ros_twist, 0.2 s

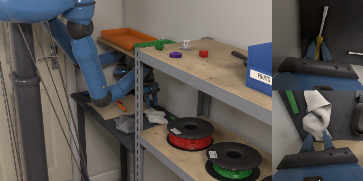R 516 -103 70, 17 1 -99, -98 4 -17, 35. L 582 359 16, 2 0 -100, -100 3 -2, 20. Base. Camera -527 -1724 899, 47 81 -36, 86 -50 0

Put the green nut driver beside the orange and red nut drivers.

right_twist: {linear: {x: 0.111, y: -0.132, z: -0.003}, angular: {x: 0.00, y: 0.00, z: 0.00}}
right_gripper: {position: 0.035}
left_twist: {linear: {x: 0.000, y: 0.000, z: 0.000}, angular: {x: 0.00, y: 0.00, z: 0.00}}
left_gripper: {position: 0.000}
cmd_vel: {linear: {x: 0.000, y: 0.000}, angular: {z: 0.00}}
